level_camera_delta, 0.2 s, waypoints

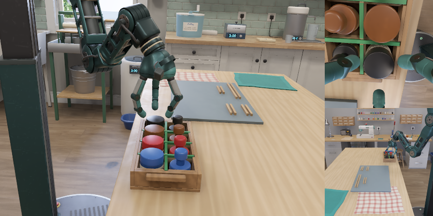R -6 282 727, 0 100 -2, -89 1 45, 59, tips 0 -38 152, 33 19 152, -33 19 152. Base. Camera 1251, 2 35 93, 100 -4 0

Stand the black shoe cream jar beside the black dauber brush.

R494464507491490493521t500489500i509506500m491506500
